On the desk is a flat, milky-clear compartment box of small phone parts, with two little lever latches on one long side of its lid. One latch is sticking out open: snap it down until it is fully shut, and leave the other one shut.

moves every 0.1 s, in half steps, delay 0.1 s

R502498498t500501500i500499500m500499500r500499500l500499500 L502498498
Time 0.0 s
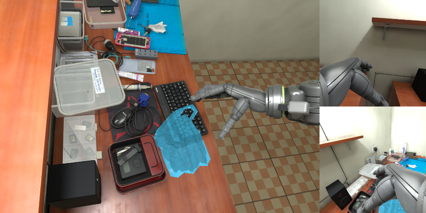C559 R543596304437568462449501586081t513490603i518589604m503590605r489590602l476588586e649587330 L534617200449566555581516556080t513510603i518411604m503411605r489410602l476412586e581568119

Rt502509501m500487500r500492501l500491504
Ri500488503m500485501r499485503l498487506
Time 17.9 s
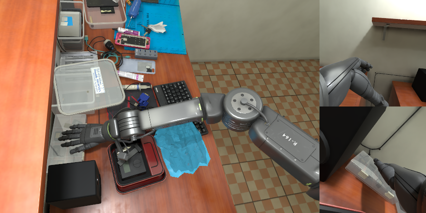C559 R471675310484599500401484498023t547587562i522616586m503629585r485622582l466603571e572613318 L534617199449566555581516556080t513510603i518411604m503410605r489410602l476412586e581569118

Rr500500499
Ri500500499
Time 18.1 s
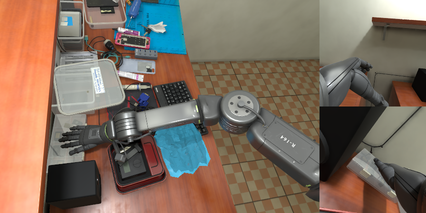C559 R471677310487599500401487499024t547587562i522619584m503629585r485622582l466603571e571613317 L534617199449566555581516556080t513510603i518411604m503410605r489410602l476412586e581569119

Ri500500499m500499501r501500500
Rm500499502r501500500
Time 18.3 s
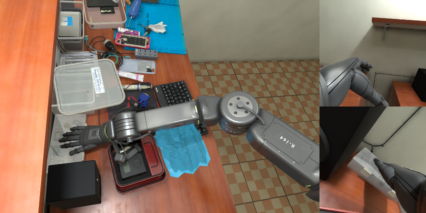C559 R471678310488599500401488499025t547588562i522620583m503629585r485622582l466603571e571613317 L534617200449566555581516556080t513510603i518411604m503411605r489410602l476412586e581568119

Ri501502497r500500501
R504500498
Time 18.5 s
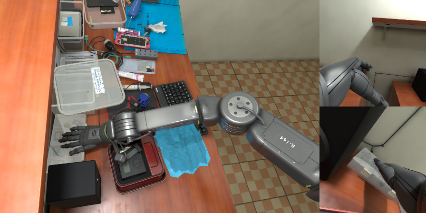C559 R471678310487599500401487499024t547588562i522619584m503629585r486622582l466603571e571613317 L534617200449566555581516556080t513510603i518411604m503410605r489410602l476412586e581569119

R506504499500500496500i501502496
R510508499501500494500m501500500
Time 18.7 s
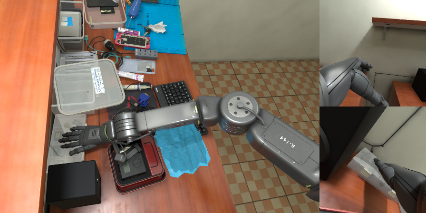C559 R471678310487599500401487499024t547588562i522619584m503629585r485622582l466603571e571613317 L534617200449566555581516556080t513510603i518411604m503410605r489410602l476412586e581569119

R512510497501500492500i500502496m501498502
R512510497501500490500i500498501r500498502
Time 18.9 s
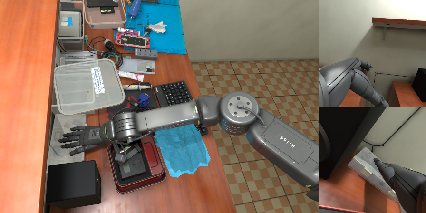C559 R472678310488599500401488499025t547588562i522620582m504631584r485622582l466603571e571613317 L534617199449566555581516556080t513510603i518411604m503410605r489410602l476412586e581569119

R510506499i500498501
R510506499i501500498r500498502
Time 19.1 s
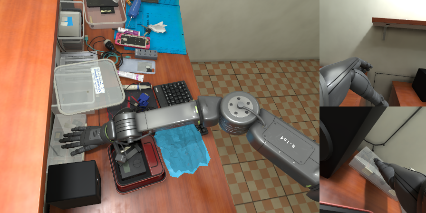C559 R472679310490599500401490499027t547588562i522621580m504632581r485623580l466603571e571613317 L534617199449566555581516556080t513510603i518411604m503410605r489410602l476412586e581569119

R512508501i501497501r500498501
R516508502498498496500i501500498m500495506
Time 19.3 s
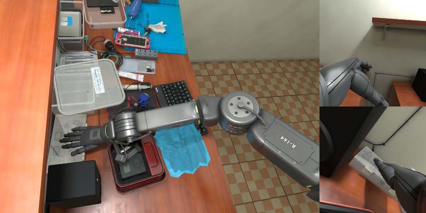C559 R473678310490600501400490499027t547588562i522621580m504632581r485623580l466603571e571613317 L534617199449566555581516556080t513510603i518411604m503411605r489410602l476412586e581569119

R522506505498496496500i501499498r500497503
R528506505500494496500i500501497m500494508
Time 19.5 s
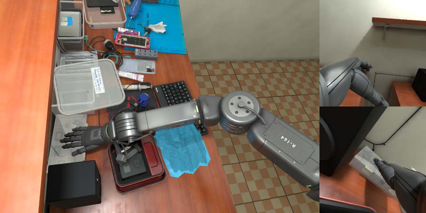C559 R473679310490600500400490499028t547588562i523622579m504633580r485623579l466603571e571613317 L534617199449566555581516556080t513510603i518411604m503410605r489410602l476412586e581569119

R531506508501494494500i500499499m500493508r500497504
R535506508501492494500i499499503m500493509
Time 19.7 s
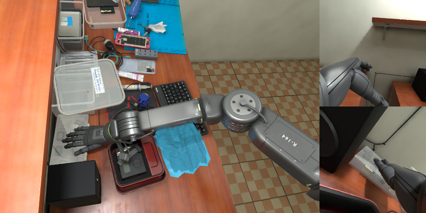C559 R475679310490600500401490497028t547588562i523622577m504633580r485623579l466603571e573613319 L534617199449566555581516556080t513510603i518411604m503410605r489410602l476412586e581569119

R535506508501492494500m500492510r500496505
R534506506498494496500i500499504m500491510r500497504
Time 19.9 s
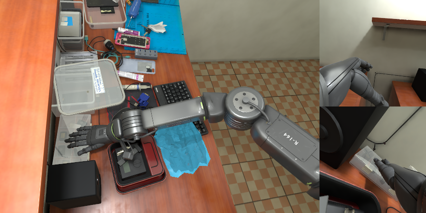C559 R477679311490600500401490495027t547588562i523622577m504633580r485624579l466603571e575613320 L534617199449566555581516556080t513510603i518411604m503410605r489410602l476412586e581569119

R530506505498494496500i500499502m500490511
R524508505i500499502m501490512r500496505
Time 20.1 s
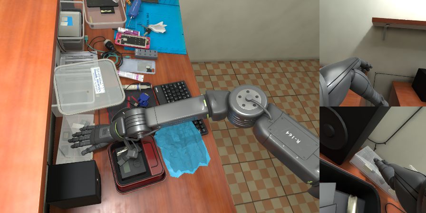C559 R480679312490600500401490493028t547588562i523622579m503633581r485623580l466603571e577612322 L534617199449566555581516556080t513510603i518411604m503411605r489410602l476412586e581569119

Ri500498503m500489512
R512508501m501488513r500495505
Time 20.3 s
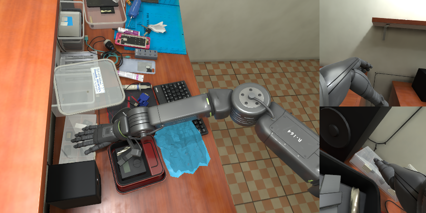C559 R482679312490599499401490491027t547588562i523622579m503632581r485623580l466603571e579612323 L534617199449566555581516556080t513510603i518411604m503411605r489410602l476412586e581569119

hold
R508508501501500492500i499497503m501488513r500495505
